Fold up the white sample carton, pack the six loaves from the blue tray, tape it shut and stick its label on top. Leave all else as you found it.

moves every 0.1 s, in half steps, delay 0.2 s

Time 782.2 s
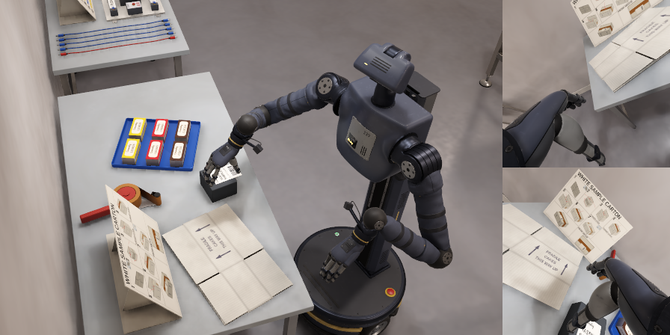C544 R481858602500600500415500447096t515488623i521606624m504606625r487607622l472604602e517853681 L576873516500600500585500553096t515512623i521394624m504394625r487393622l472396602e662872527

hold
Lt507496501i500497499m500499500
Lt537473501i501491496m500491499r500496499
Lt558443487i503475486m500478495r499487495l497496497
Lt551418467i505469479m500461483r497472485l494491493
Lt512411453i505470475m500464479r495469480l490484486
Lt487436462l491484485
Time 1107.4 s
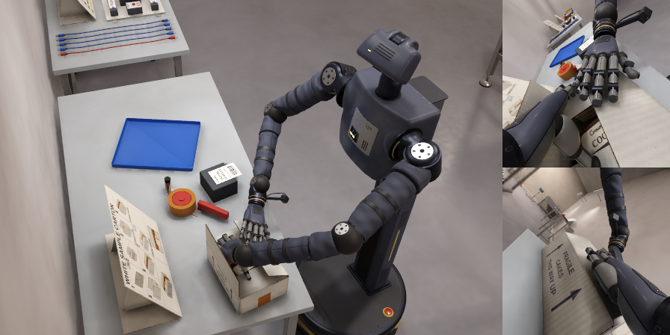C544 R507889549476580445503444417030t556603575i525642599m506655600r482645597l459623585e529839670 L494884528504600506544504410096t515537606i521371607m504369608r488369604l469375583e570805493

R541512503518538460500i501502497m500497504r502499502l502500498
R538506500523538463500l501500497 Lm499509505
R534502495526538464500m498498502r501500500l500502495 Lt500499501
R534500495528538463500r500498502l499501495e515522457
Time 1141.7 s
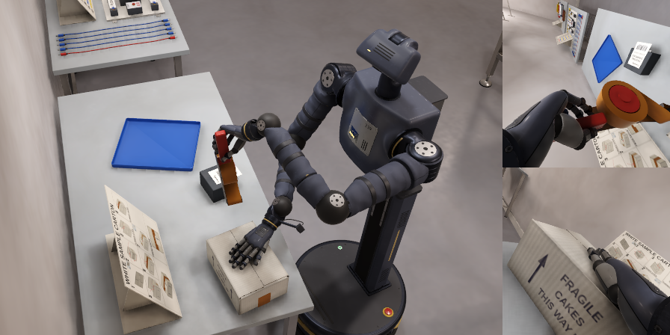C544 R507895534473590466443456431030t552605574i527645594m504656599r482647595l460624584e546854647 L480802574442576471540495408015t518472624i528442624m504441624r489455612l478453605e559782501

Rt504497502i499497504m500496504r500497503l500497504
Rt505497502i499497505r500497504l500496504
Rt505497502i499496505m500496505r500496504l500498502
Rt506496502i499496505m500496505r500496504l500498502 L497498497
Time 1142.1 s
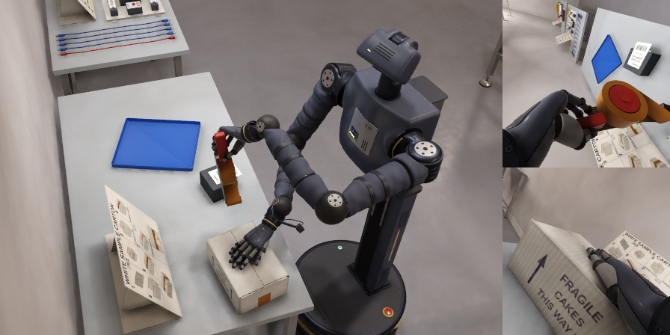C544 R507895534473590465443456431030t553605574i527645595m504655600r482647595l460623584e546854647 L480805575442576471540495408015t518472624i528442624m504441624r489455612l478453605e558783502

Rt505497502m500495506r500496504 L497500497
Rt505497502i499496505 L497514497500496500500e500500500
Rt506497502r500496505l500498503 L497534499501492504500e503512497
Rm500495506e490496497 L497558497501488508500
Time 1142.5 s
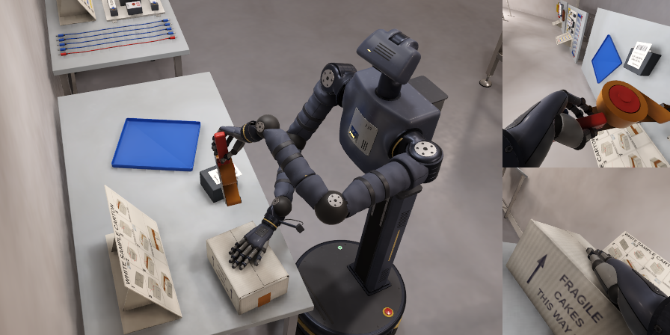C544 R507895534473590465443456431031t554604575i527644596m505655600r483646596l460623585e546854647 L479804575442576471540495408015t518472624i528442624m504441624r489455612l478453605e558783502

Rt504497501i499494506 L497578497501484508500
Ri499494506m500494506l500499502 L495588498501482508500
Rm500495505r500496505 L496586499501482510500
Rt506497501i499496503m500495505l500499501 L497584497499484511500
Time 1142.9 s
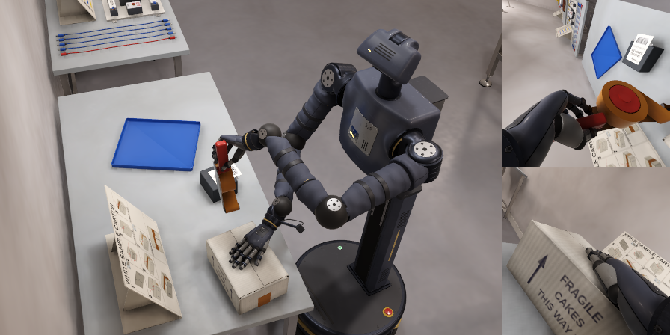C544 R507895534472589465443455431031t556604575i527644597m504654601r482646597l460623585e546854647 L479816574441574466548497412015t518472624i528442624m504441623r489455612l478453605e559790502

Rt507497501i499496504m500495506 L499580496499484511500
Rr500495505 L501572489501488508500
Rt503498501i499495505 L503560484501494504500
Rt500499501i499496505r500496504 L506546479497498499500
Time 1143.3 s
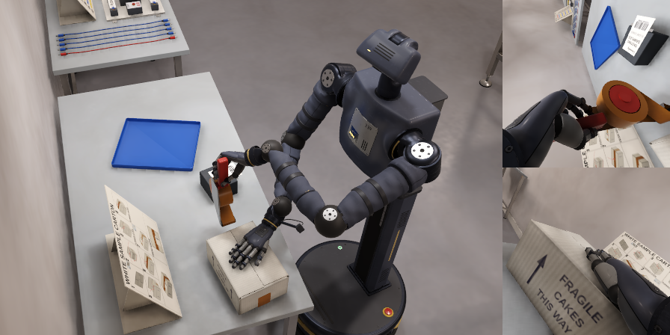C544 R507895534472589465443455431031t557603575i527643596m504654601r482645597l460622586e546854647 L479834574441569458558501419015t518472624i528442624m504441623r489455612l478453605e561803505

Rt499500501m500495505l501500499 L508534480494504496500
Rt501499501i499495505 L507520483488512489500
Rt501499501i499496504 L506506485482518485500e490458489
Rt498500501m501494506l501500498 L504498488478520480500
